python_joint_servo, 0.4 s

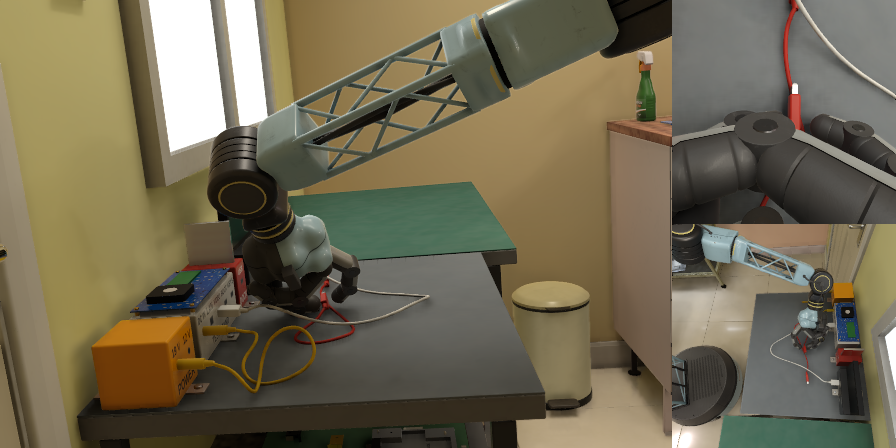R joints -21 104 -75 50 51 77 172, 820 -194 817, -35 -52 -78, -93 26 25, 16, tips 0 -8 168, 30 -54 60, 0 31 171, -30 -55 59. Torso joints 678. Camera 1006 782 1126, -22 -96 -20, -97 24 -10
arm.servo_j([-0.373, 1.810, -1.317, 0.880, 0.895, 1.337, 2.994])
arm.gripper.move(0.016)
arm.move_thumb(0.000, -0.008, 0.168)
arm.move_index(0.030, -0.054, 0.060)
arm.move_middle(0.000, 0.031, 0.171)
arm.move_ring(-0.030, -0.055, 0.059)
torso.move(0.678)

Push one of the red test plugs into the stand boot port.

arm.servo_j([-0.401, 1.856, -1.396, 0.895, 0.953, 1.355, 3.000])
arm.gripper.move(0.022)
arm.move_thumb(0.000, -0.013, 0.166)
arm.move_index(0.030, -0.053, 0.060)
arm.move_middle(0.000, 0.032, 0.171)
arm.move_ring(-0.030, -0.054, 0.058)
torso.move(0.679)
